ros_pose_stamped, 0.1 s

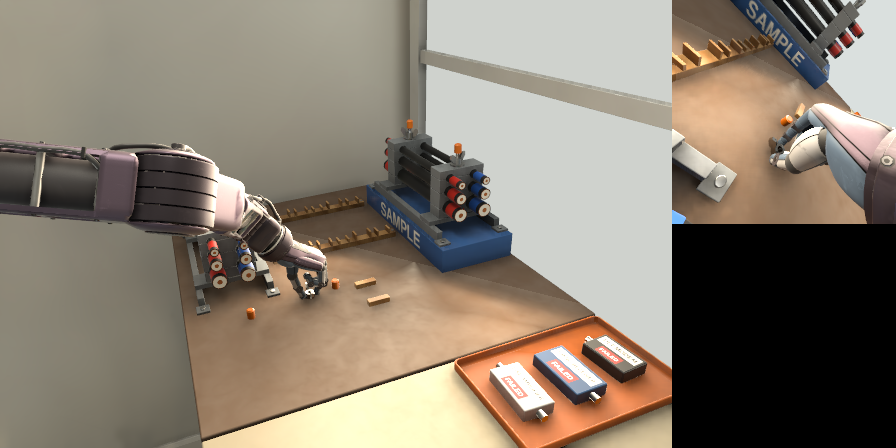R 573 -160 13, 0 0 -100, 97 -25 0, 5, tips 12 27 105, 13 53 106, 6 36 62, -8 34 56, -18 33 50. Base. Camera 197 -841 529, 49 75 -44, 82 -57 -7
pose: {position: {x: 0.5729, y: -0.1597, z: 0.0131}, orientation: {x: 0.791, y: 0.612, z: 0.000, w: 0.001}}
gripper: {position: 0.0053}
thumb: {thumb_x: 0.0123, thumb_y: 0.0267, thumb_z: 0.1050}
index: {index_x: 0.0127, index_y: 0.0527, index_z: 0.1060}
middle: {middle_x: 0.0056, middle_y: 0.0365, middle_z: 0.0623}
ring: {ring_x: -0.0083, ring_y: 0.0337, ring_z: 0.0557}
little: {little_x: -0.0175, little_y: 0.0330, little_z: 0.0499}
base: {forward: 0.0000, left: 0.0000, turn_left: 0.000}

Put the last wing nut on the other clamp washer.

pose: {position: {x: 0.5730, y: -0.1598, z: 0.0127}, orientation: {x: 0.791, y: 0.612, z: 0.000, w: 0.000}}
gripper: {position: 0.0000}
thumb: {thumb_x: 0.0133, thumb_y: 0.0357, thumb_z: 0.1020}
index: {index_x: 0.0147, index_y: 0.0428, index_z: 0.1030}
middle: {middle_x: 0.0056, middle_y: 0.0365, middle_z: 0.0593}
ring: {ring_x: -0.0083, ring_y: 0.0337, ring_z: 0.0527}
little: {little_x: -0.0175, little_y: 0.0330, little_z: 0.0479}
base: {forward: 0.0000, left: -0.0001, turn_left: 0.000}
